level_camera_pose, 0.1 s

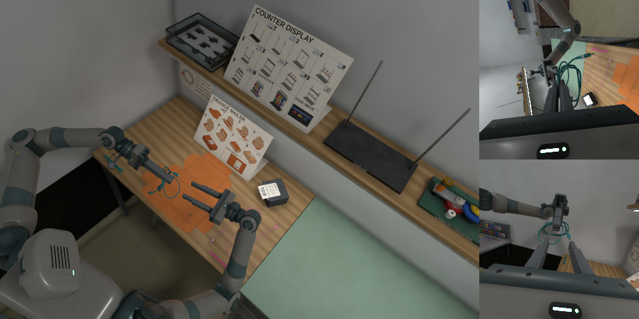R -72 1085 591, -90 0 44, 44 0 90, 51. L -151 1052 616, 83 38 -41, -34 93 17, 5. Base. Camera 2308, 9 82 57, 99 -11 0
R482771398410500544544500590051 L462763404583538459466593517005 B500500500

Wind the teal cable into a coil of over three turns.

L462763404583538459466593517000 B500500503
